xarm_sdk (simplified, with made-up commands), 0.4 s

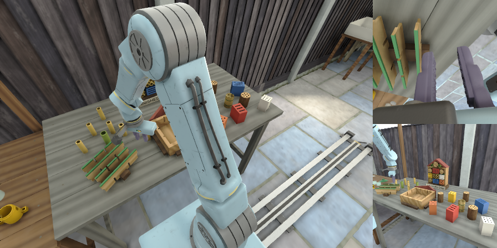R 477 73 161, -1 0 -100, -73 -69 1, 24. Base. Camera 7 143 716, 57 -35 -74, -53 -85 0
arm.set_servo_cartesian([476.5, 73.3, 161.2, 179.6, 0.2, -46.5])
arm.set_gripper_position(279)
base.move(0.0, 0.0, 0.0)

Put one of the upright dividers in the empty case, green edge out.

arm.set_servo_cartesian([502.1, 175.6, 127.3, 179.9, 0.4, -59.1])
